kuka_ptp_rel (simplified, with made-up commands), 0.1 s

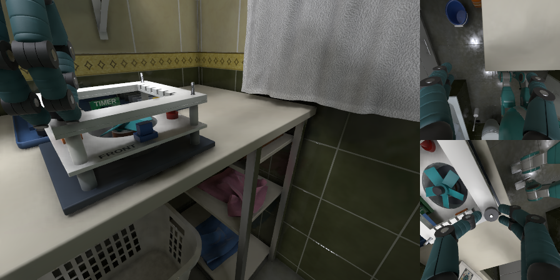R joints 117 55 -71 125 97 -91 -65, 387 -66 852, 0 -1 -100, -94 33 0, 29, tips 0 -23 145, 12 23 146, -12 23 147. L joints 75 82 -18 131 -76 111 -21, 382 269 904, 0 0 -100, 0 -100 0, 126, tips 0 75 145, 12 -74 147, -12 -74 147. Torso joints 345. Base. Head -40 26. Camera 160 -59 897, 69 -58 -44, -64 -77 0

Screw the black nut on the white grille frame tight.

R: PTP_REL {A1 0.06, A2 -0.08, A3 0.28, A4 0.06, A5 -0.05, A6 -0.27, A7 -12.70}
L: PTP_REL {A1 0.20, A2 0.08, A3 0.12, A4 0.00, A5 0.21, A6 0.10, A7 0.07}
SET_torso({t1 -1.1})
